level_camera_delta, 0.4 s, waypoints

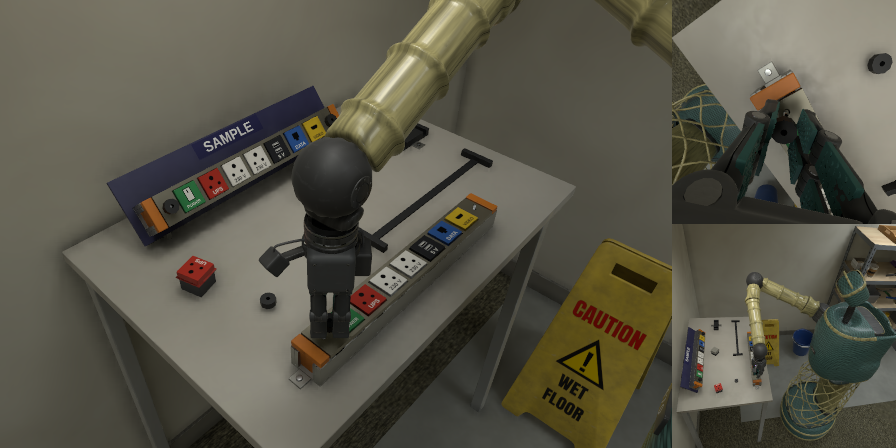R 1 579 481, 0 100 -1, -2 1 100, 22. Base. Camera 1523, 1 65 76, 100 -2 0

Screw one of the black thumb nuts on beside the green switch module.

R503501502500497499494
